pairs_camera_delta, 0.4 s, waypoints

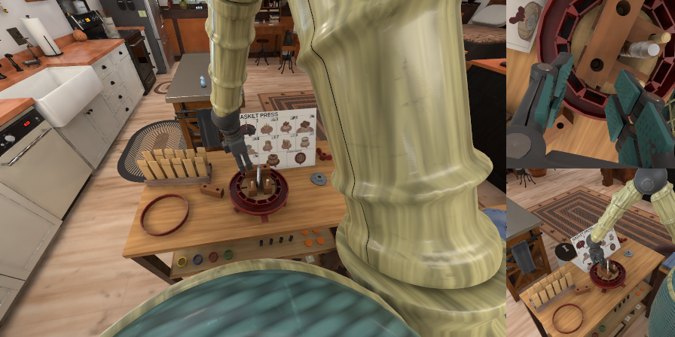R -36 -22 725, 21 63 75, 29 69 -66, 46. Base. Camera 704, 0 -69 -72

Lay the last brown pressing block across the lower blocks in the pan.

position x=-18 y=-5 z=-6 rotation rx=-0.5 ry=-25.2 rz=-26.2 grip=+12 | base forward=+0 left=+0 turn_left=+0.0
